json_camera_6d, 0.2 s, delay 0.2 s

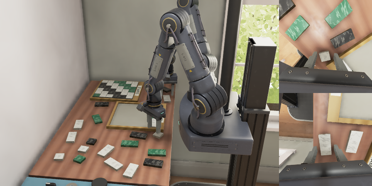R 163 3 1840, 2 90 44, -100 3 -2, 52. L 69 165 1477, 2 89 45, -62 -35 71, 51. Base. Camera 864, -2 -90 -44
{"right": {"position": [0.163, 0.003, 1.840], "rotation": [0.032, 0.443, -0.896, -0.999, 0.029, -0.022], "gripper": 0.052}, "left": {"position": [0.069, 0.165, 1.477], "rotation": [-0.786, 0.292, -0.544, -0.617, -0.346, 0.707], "gripper": 0.051}, "base": [0.000, 0.000, 0.000]}

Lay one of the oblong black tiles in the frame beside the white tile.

{"right": {"position": [0.163, 0.002, 1.840], "rotation": [0.032, 0.444, -0.896, -0.999, 0.029, -0.021], "gripper": 0.052}, "left": {"position": [0.063, 0.218, 1.376], "rotation": [-0.991, 0.078, -0.106, -0.130, -0.441, 0.888], "gripper": 0.051}, "base": [0.000, 0.000, 0.000]}
